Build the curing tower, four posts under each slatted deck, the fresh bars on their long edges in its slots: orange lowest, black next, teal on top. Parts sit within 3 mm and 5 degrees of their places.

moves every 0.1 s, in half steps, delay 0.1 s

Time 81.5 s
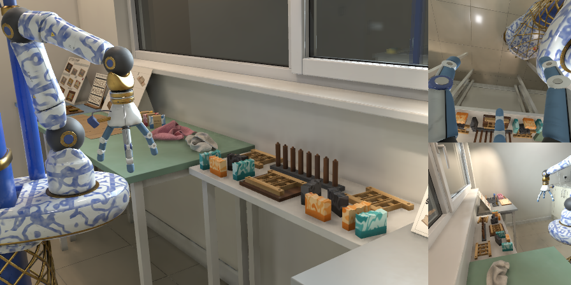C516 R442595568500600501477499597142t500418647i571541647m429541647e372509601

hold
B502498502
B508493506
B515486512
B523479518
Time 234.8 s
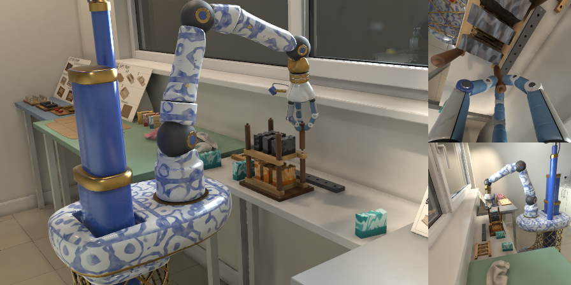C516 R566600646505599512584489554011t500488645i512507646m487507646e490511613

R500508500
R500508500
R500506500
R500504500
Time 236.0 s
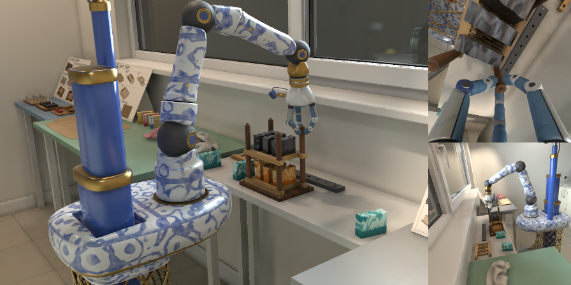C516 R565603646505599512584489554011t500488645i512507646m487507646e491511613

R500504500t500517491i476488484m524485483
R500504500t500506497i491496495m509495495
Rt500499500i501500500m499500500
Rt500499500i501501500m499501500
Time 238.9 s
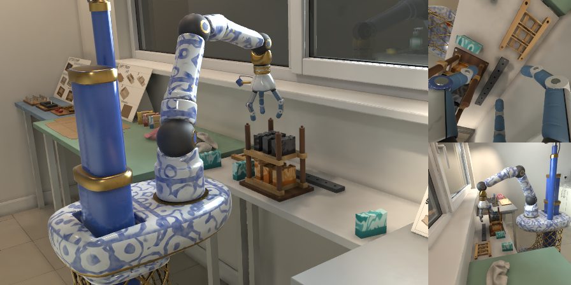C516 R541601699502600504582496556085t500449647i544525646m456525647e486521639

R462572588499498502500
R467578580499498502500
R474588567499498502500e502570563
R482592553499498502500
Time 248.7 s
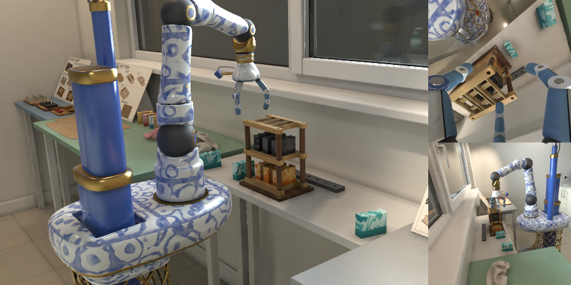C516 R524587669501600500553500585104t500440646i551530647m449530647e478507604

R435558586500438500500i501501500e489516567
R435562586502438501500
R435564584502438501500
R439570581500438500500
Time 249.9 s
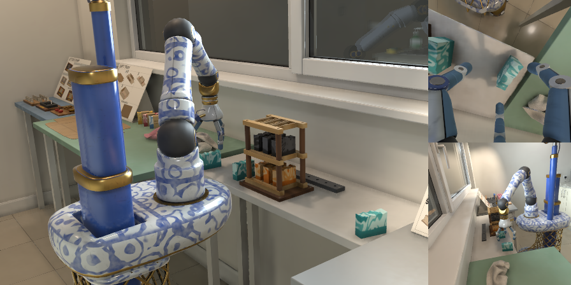C516 R492628709500600499453501588108t500438647i554531647m447531646e475523643

hold
R501500498
hold
hold
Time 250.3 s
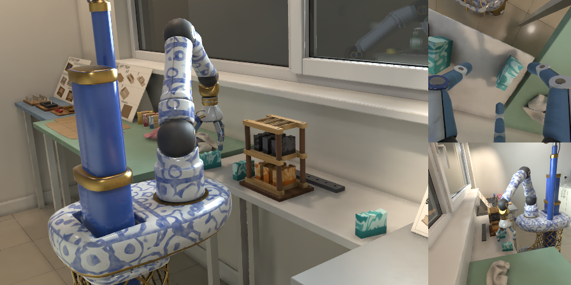C516 R492629710500600500453500589108t500438647i554531647m447531646e475523643

hold
R500516496
R498534493e496508511
R498544495e495512518
R499542497t500503500i497498500m503498500e499514519
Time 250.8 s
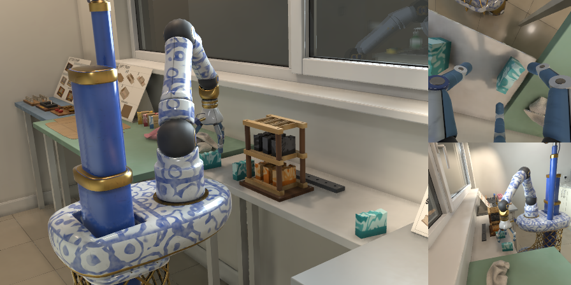C516 R492632709500600500454500589108t500438647i554531647m447531646e474524644

R501534498t500509500i493496500m508495500e502512516
R501526498t500502499i498499500m502499500e502510511
R500518500t500505500i494496501m507496501e502508507
R500512500t500497500i498499500m502499500e500506504
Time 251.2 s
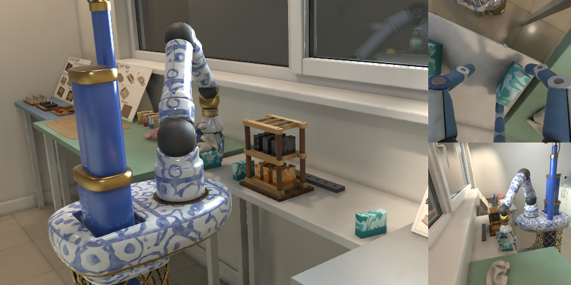C516 R492639708500600500454500589098t500443647i550529646m451528646e475527647

Rt500504500i496497500m504497500e499502502
Rt500502500i496498500m499500500
Rt500504500i496498500
Rt500503500i500501500m499501500
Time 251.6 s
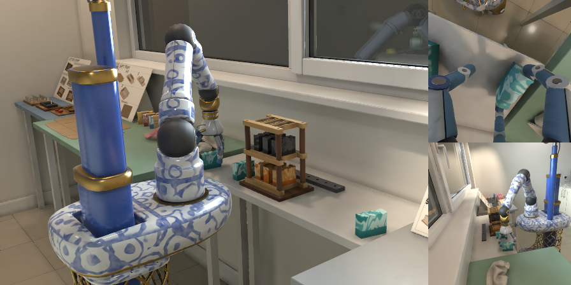C516 R492642709500600500454500589093t500444647i547527647m453527647e475527648

Rt500503500i501501500
Rt500501500i497498500m503499500
Rt500506500i488493499m512494500
Rt500513499i479488497m520489498
Rt500515498i477488496m523488497
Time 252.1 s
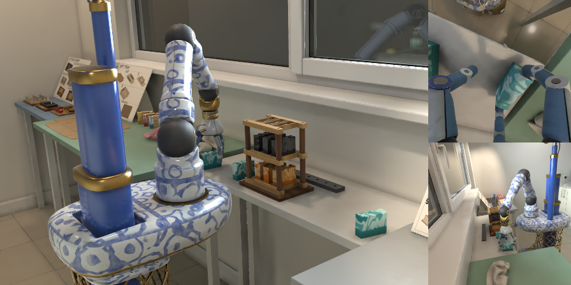C516 R492642709500600500454500589088t500449647i545525647m453526647e475527648

R500496500t500497500i499503500m503501500
R501474498i501505500m503503500
R501446498500506500500i501506500
R504416495502524501500i498505499m505503499
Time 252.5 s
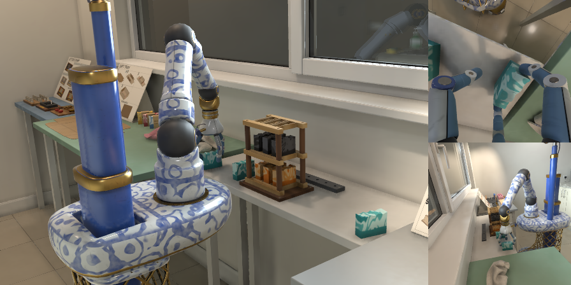C516 R492640709500600500454500589083t500454646i546522647m454523647e474526647

R507396492502544501500i496504500
R511394489503562499500m505502499
R515402484503572499500i495501500
R519410479502576501500i494499500
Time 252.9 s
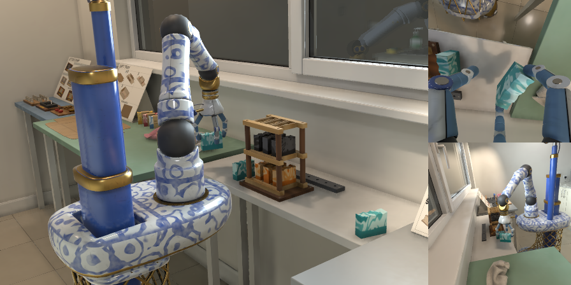C516 R493622707500600501475499597088t500450647i547527646m455526646e472519637

R525412475502578501500i493498500m505499500
R529416468503578499500
R534420462503578499500i492497499m506498500
R538426457502578501500i492497499
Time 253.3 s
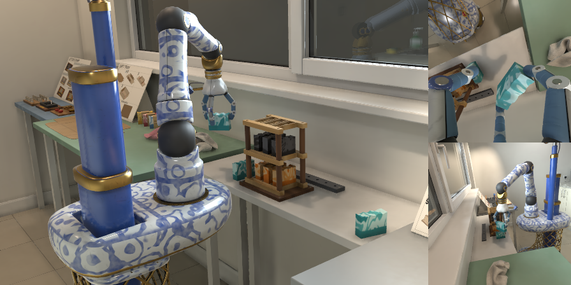C516 R498601702502600503537497593088t500450647i546528647m455527646e472513627

R544432453504578501500i492497499m507497500
R548440448504578500500i492497500
R550446442504578500500i491497500m508497500
R553452439504578501500m509498500
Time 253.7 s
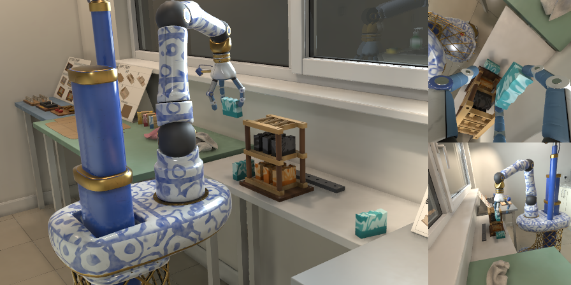C516 R507586692503600504582495557087t500450647i545526646m454526646e473509616

R558458439504578501500
R559464437506578502500i491498499m510498499
R559470435506578502500
R560472433506576502500i490499499m511498499
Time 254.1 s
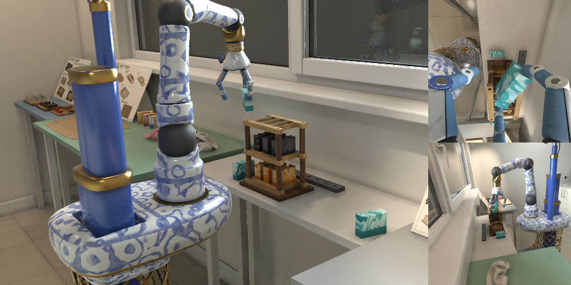C516 R518578681505600505599495510086t500450647i545525647m454525647e476507606

R560474433506576500500
R561478431506578500500m511499499
R564484428506576502500i489499499m512499499
R567498425506566502500
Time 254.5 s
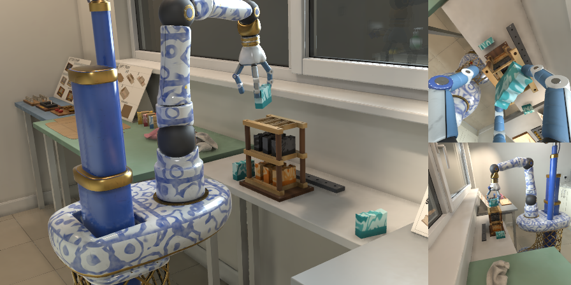C516 R533572665507600507585498447086t500450647i545525646m455525646e477506597

R567512425504554501500
R546530447502532501500i488499499m513498499
R522542476
R507532494499502497500
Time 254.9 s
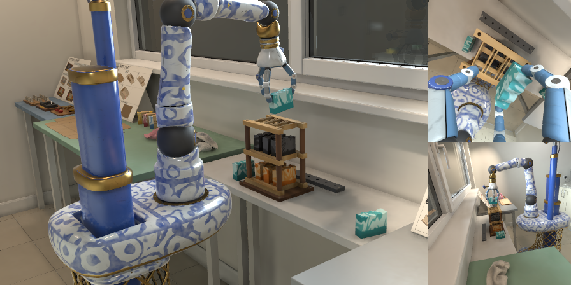C516 R546575651507599508558502419086t500450647i545525646m455525646e479506595

R501516498i487499499m514498499
hold
hold
Ri486498499m515498499
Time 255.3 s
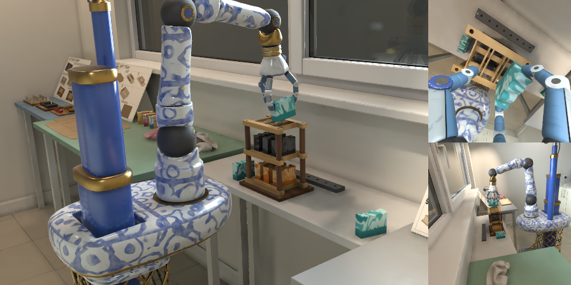C516 R547580650508599507557501418086t500450647i545525646m455525647e479506595

hold
R500500500
Rm516498499
Ri485498499
hold
R500500500
R500508500i484498499m516498498
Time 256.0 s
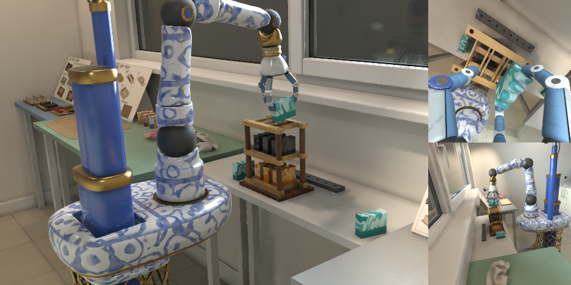C516 R547580650508599507557501418086t500450647i545525647m455525647e479506595

R498516499502500501500m517498498
R498518499
R498516499i483498498
R498510499499500502500m517497498
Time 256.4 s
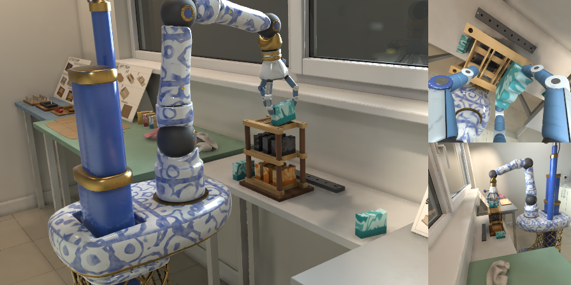C516 R547583650508599508557502418086t500450647i545526647m456526647e479506595

R497504497497500503500i482497498
R501502498493500508500
R505504504491500512500m518497498e506506558
R508504507491500512500i481497498
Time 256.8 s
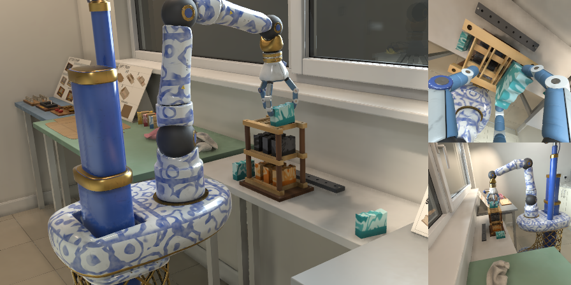C516 R546584650503600505557502418086t500450647i545526647m455525647e479506598

R506502507495498509500
R504502500498500506500
Ri480497497
R500498500m519496497
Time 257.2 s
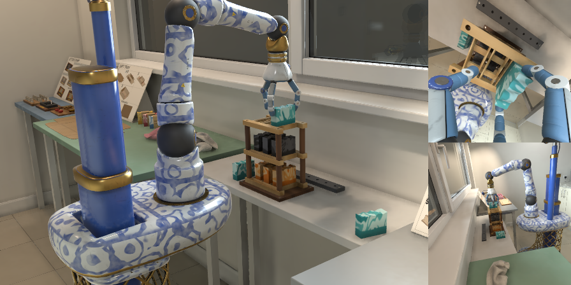C516 R547585651498600502558503418086t500450647i545526647m455526647e480508608

hold
Ri480497497
hold
Ri479496497m520497497
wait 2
R501500498500498500500
Ri478496497m521497497
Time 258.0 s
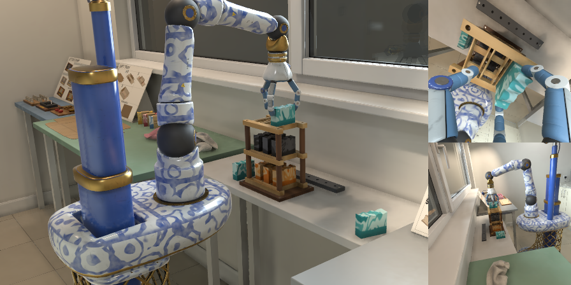C516 R547585651498600501557503418085t500450647i545525647m455525647e480508609

R501502498
R500504500t500496500i481498498m518499498
Rt500491500i486501499m513502499
Rt500486500i492505500m507506500
